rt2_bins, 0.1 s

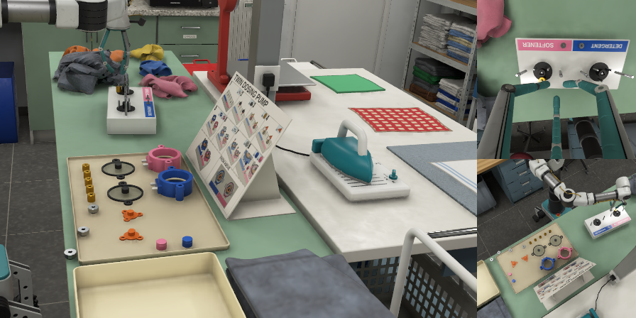R 578 103 162, 1 0 -100, -69 -72 -1, 32, tips 0 -23 200, 20 11 199, -19 11 200. Base. Camera 61 -1924 752, 41 82 -40, 91 -42 7

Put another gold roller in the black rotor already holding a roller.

0 123 110 128 127 128 129 207 128 128 128 128 128 128 128 128 128 128 128 128
